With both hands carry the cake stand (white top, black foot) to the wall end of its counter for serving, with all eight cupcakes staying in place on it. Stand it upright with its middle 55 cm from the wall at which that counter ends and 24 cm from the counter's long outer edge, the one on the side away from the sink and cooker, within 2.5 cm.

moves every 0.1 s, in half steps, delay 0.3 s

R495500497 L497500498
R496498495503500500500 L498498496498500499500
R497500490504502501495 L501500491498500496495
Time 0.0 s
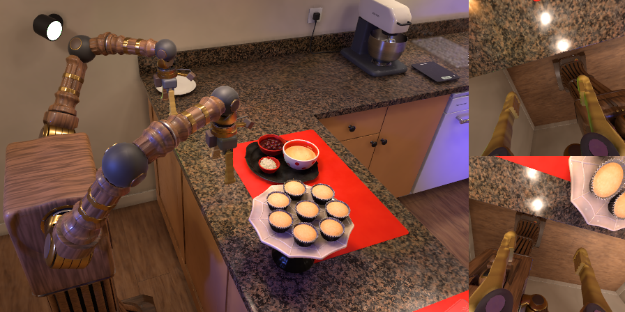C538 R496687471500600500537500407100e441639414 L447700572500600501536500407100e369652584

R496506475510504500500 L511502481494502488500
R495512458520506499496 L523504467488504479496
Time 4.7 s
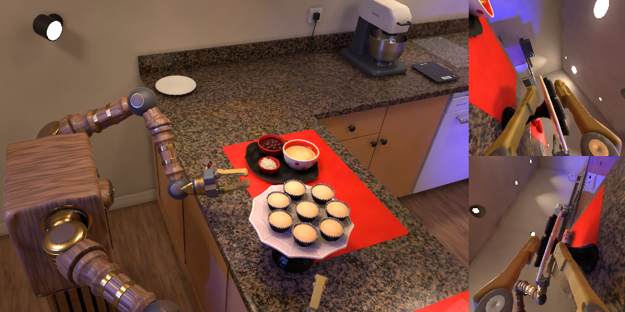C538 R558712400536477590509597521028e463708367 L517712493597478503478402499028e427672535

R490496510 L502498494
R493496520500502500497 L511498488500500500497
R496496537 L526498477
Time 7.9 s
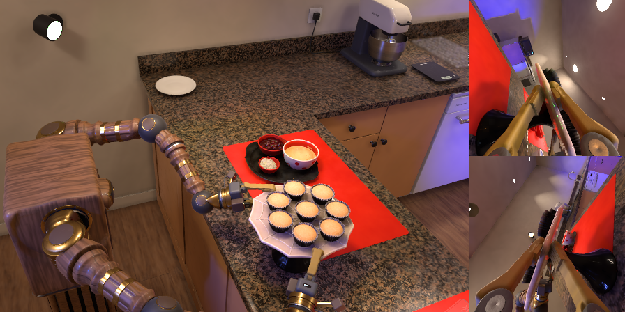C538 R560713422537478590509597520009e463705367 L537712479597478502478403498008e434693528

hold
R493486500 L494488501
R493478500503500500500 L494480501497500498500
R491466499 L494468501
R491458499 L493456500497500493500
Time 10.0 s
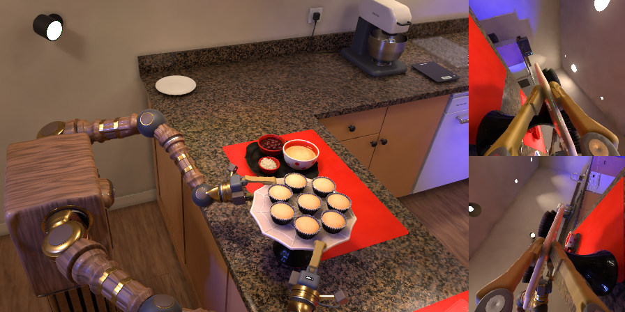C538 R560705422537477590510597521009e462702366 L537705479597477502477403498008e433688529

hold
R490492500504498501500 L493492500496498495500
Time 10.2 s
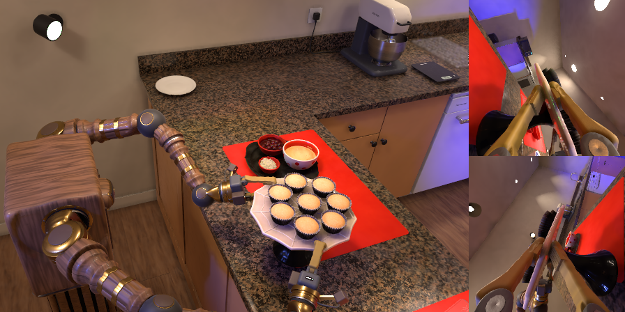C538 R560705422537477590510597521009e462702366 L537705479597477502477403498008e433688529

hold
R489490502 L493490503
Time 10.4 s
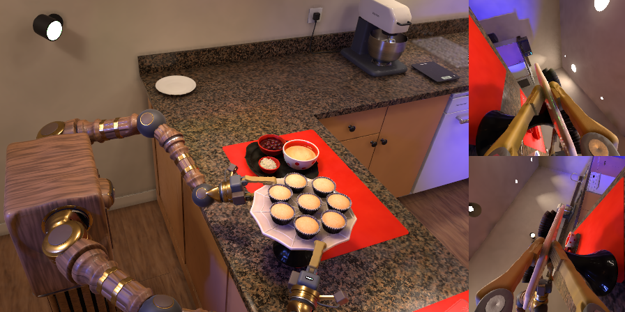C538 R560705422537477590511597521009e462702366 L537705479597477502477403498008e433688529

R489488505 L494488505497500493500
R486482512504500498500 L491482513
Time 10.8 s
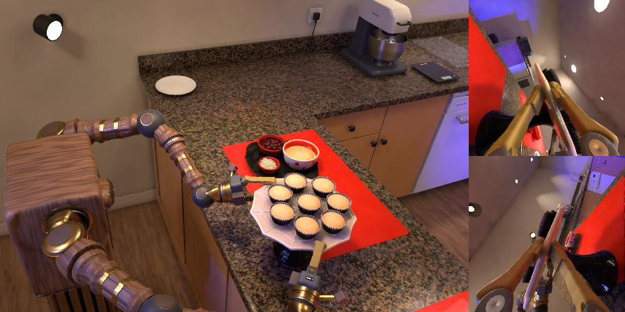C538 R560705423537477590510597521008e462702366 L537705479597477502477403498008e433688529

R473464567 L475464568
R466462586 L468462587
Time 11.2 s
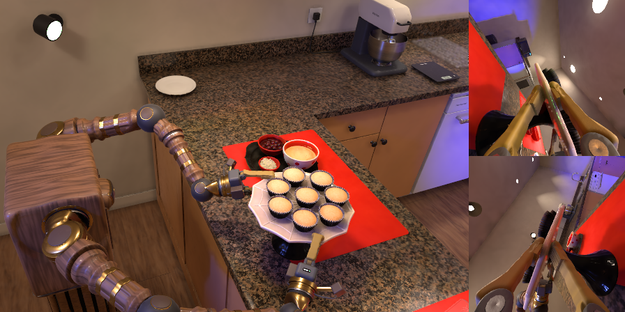C538 R559703428537476590511597521008e461701365 L536702485597476502476403498008e432686533

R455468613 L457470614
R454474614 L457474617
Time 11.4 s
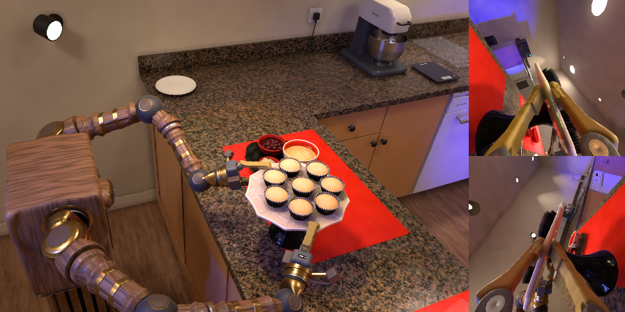C538 R556700437537476590511597521008e460699365 L533700493597476502476403498008e430682540

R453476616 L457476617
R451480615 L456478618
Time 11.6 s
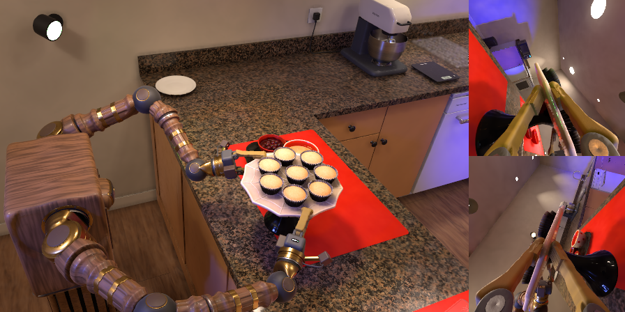C538 R553697447538476590511597521008e460698365 L530697503597476501476403498008e427678549

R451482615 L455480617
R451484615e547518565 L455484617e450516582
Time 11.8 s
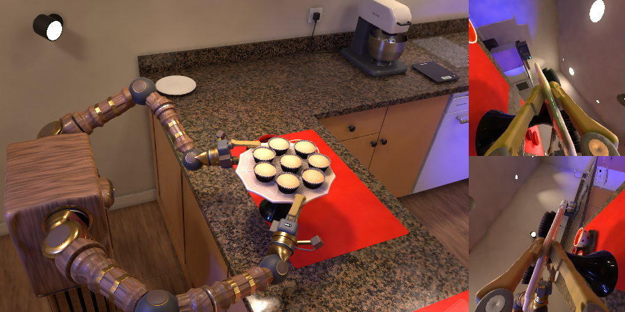C538 R550696457538476590511597521009e461697366 L526696514597476501476403499008e422675558

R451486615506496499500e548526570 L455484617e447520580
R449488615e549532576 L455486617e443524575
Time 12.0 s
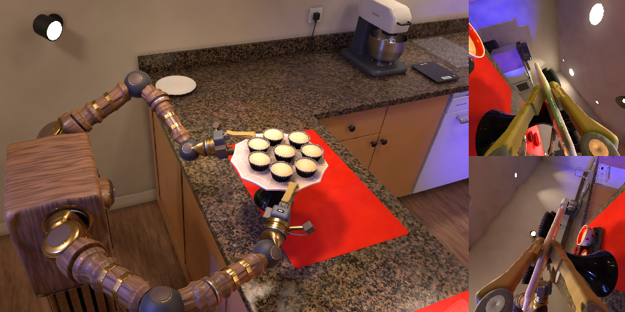C538 R546694468538476590511597521009e463697368 L522695524597476501476403499008e417673566

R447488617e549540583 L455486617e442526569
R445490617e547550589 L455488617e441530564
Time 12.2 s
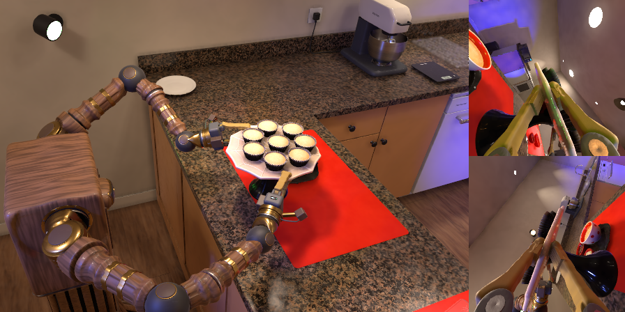C538 R542694479537476590511597521009e465698371 L518694535597476501476403499008e411673574

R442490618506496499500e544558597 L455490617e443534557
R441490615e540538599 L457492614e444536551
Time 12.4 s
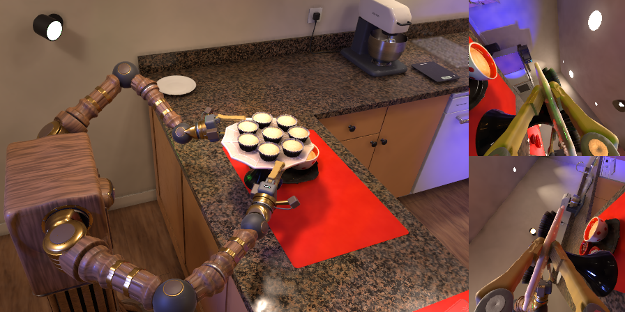C538 R538693489537476590511597521009e468701376 L515693546597476501476403499008e404673582

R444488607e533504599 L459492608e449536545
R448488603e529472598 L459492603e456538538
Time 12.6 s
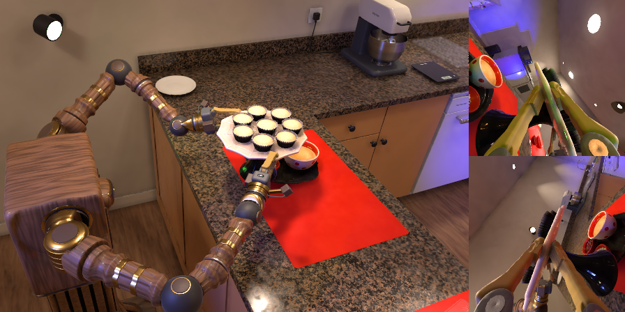C538 R534693500536476590511597521008e472705381 L511693556597476501476403499008e396674589

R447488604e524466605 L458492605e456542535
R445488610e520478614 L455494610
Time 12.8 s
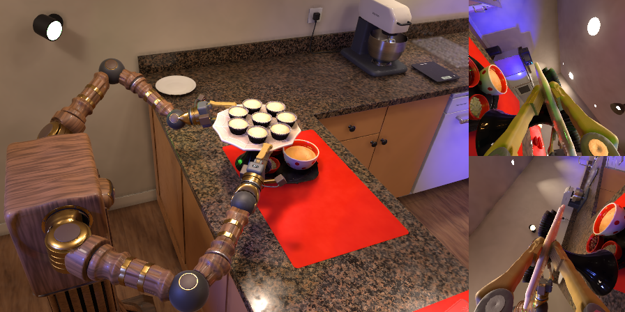C538 R531693510535476591511597521009e475710388 L507693566597476501476403499008e388677594

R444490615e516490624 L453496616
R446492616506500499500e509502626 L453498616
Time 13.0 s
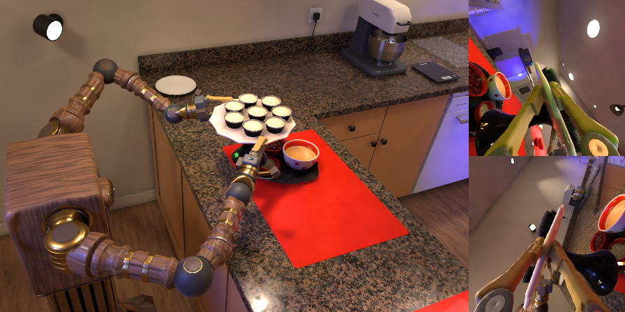C538 R528693519536476590511597522009e477706395 L504693576597476501476403499008e382679598

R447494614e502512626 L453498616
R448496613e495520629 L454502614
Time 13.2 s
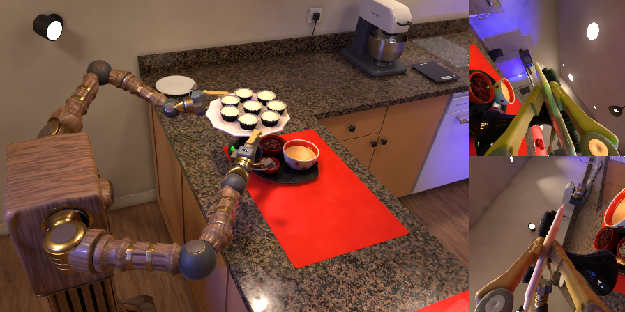C538 R524693530536476590511597521008e478701404 L500693586597476501476403499008e375683602

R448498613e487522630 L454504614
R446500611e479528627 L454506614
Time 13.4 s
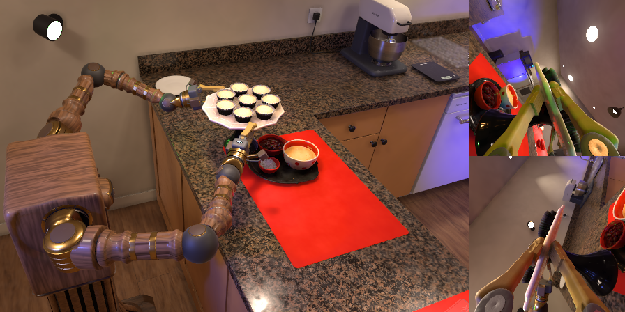C538 R520694540536476590511597522008e479698413 L496694597597476501476403499008e368687605

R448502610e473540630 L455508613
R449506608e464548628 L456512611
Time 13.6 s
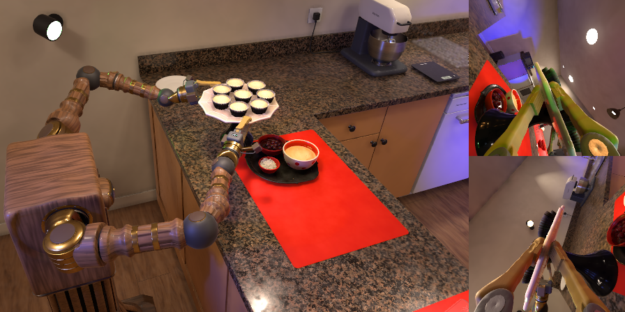C538 R516695551536476590511597521008e479697423 L493695607597476501476403499008e362691607

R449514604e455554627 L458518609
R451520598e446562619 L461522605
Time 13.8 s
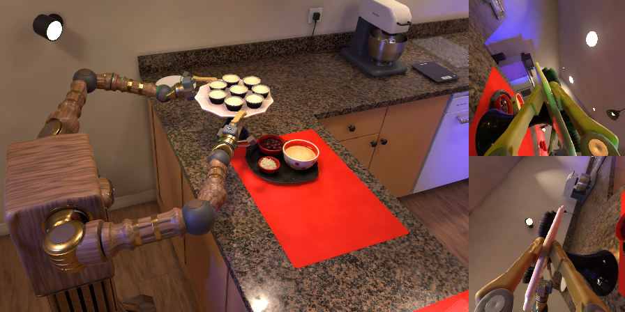C538 R513696562536476590511597521009e477697434 L489696618597476501476403499008e358695608

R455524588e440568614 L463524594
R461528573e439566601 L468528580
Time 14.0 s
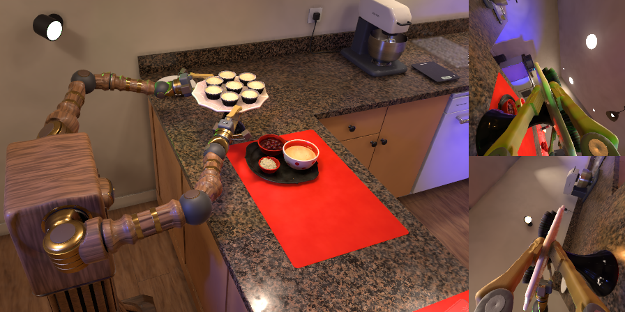C538 R509698572536476590511597521009e474698444 L485698629597476502476403499008e356696608

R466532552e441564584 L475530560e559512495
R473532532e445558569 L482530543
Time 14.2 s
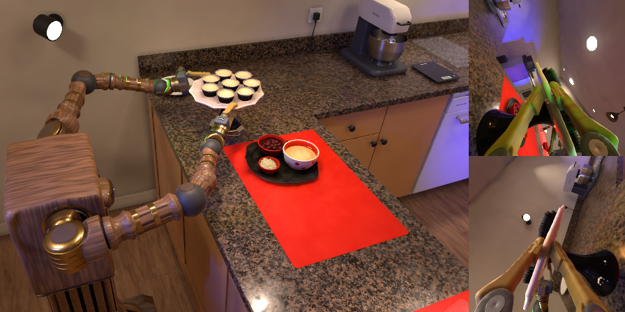C538 R505701582536476590511597521009e470701455 L482702639597476501476403499008e356697608

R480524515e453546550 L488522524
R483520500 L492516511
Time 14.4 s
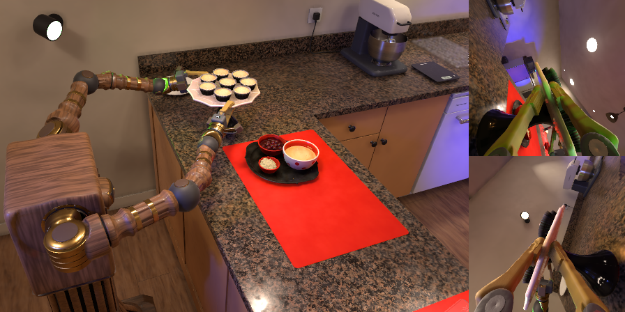C538 R503705590536476590511597522009e465705463 L479705646597476501476403499008e358697608

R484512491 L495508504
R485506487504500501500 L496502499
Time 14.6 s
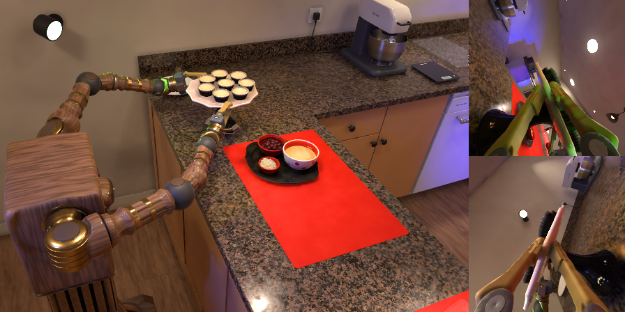C538 R502708594536476590511597522009e461710469 L478709651597476502476403499008e360698608

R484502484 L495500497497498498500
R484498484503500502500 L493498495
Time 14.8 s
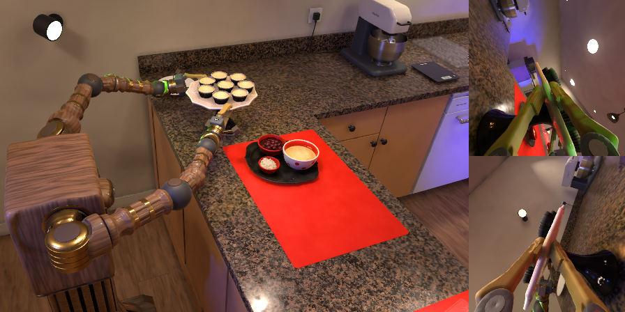C538 R502711596535475590511597522009e459712472 L478712652597476502476403499008e361700608

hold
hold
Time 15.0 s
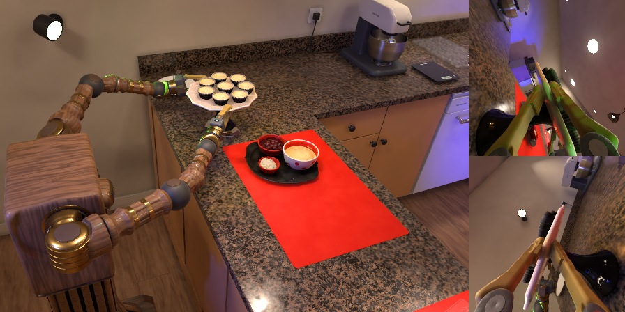C538 R502712596535475590511597522009e458714472 L478713652597476502476403499008e362700608

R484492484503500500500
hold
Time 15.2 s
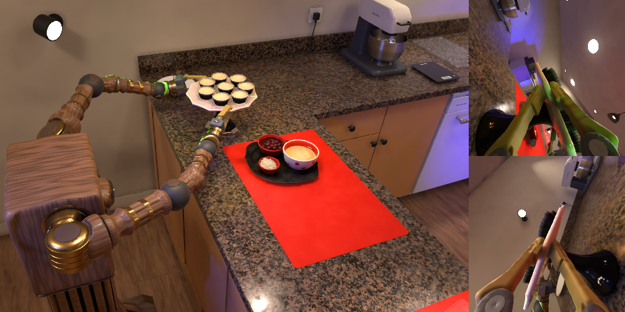C538 R502713596536475590511597523009e458714473 L478713652597476502476403499008e362700608

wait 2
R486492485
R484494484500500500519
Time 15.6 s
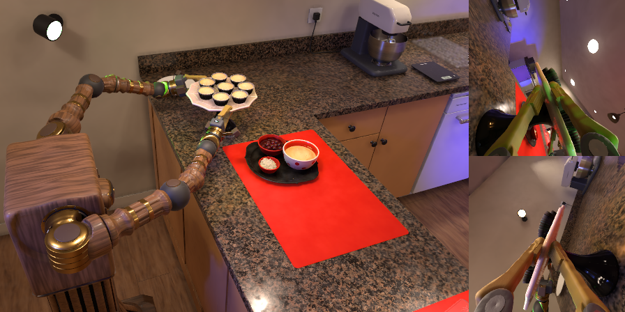C538 R502713596536475590511597522009e458714473 L478713652597476502476403499008e363701608

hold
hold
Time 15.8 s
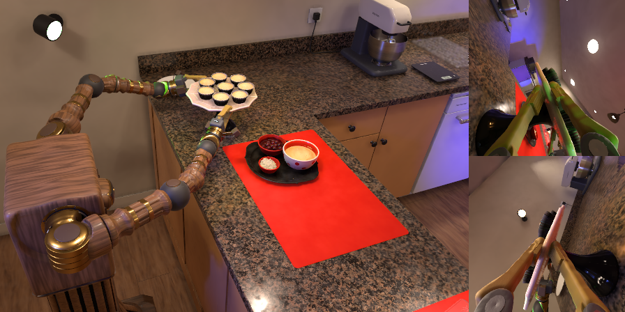C538 R502713596536475590511597522009e458714473 L478713652597476502476403499008e363701608

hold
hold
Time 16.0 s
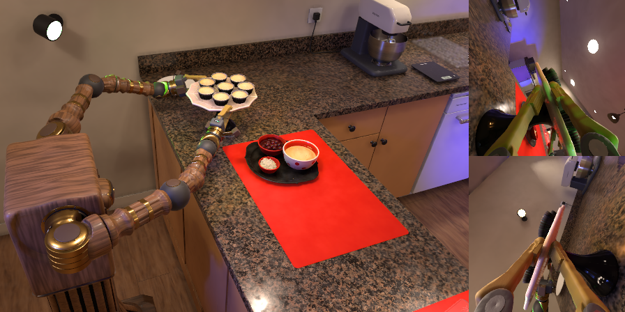C538 R502712596535476590511597522014e458714473 L478713652597476502476403499008e363701608

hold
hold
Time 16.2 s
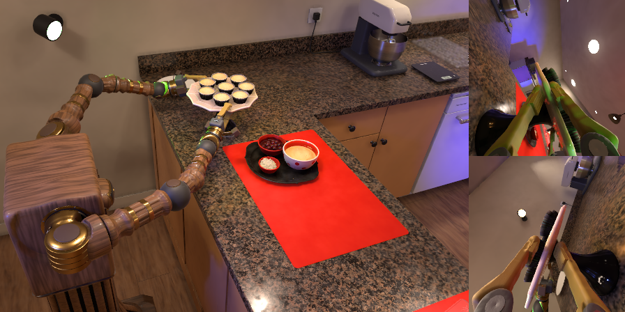C538 R501712595536475590511597522028e458714472 L478713652597476503476403498008e362700608

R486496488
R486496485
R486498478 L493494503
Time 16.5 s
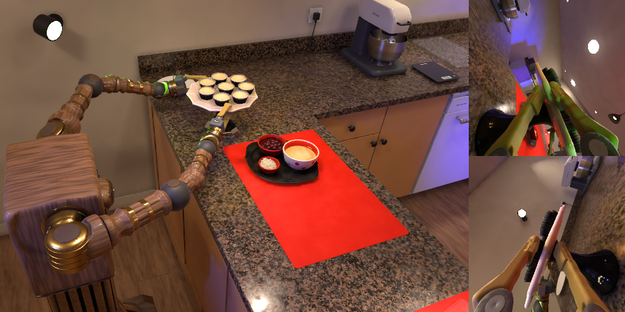C538 R501712595536475590511597522028e458714472 L478713652597476503476403498008e362700608

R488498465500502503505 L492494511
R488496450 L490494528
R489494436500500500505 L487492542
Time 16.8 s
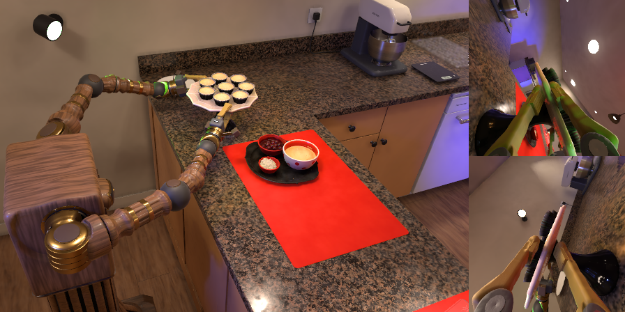C538 R501713595536475590511597522028e458714472 L478713652597476503476403498008e362700608

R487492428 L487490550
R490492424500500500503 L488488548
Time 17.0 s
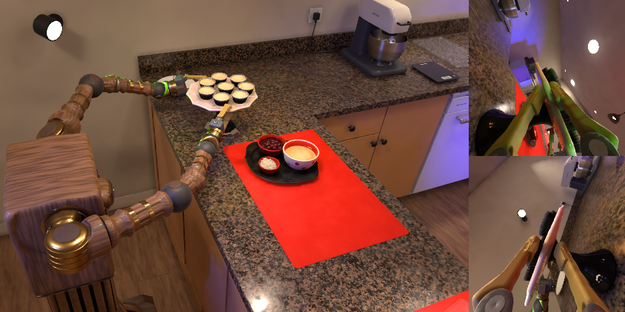C538 R501713593536476590510597522032e460714470 L478713652597476502476403499008e363700608

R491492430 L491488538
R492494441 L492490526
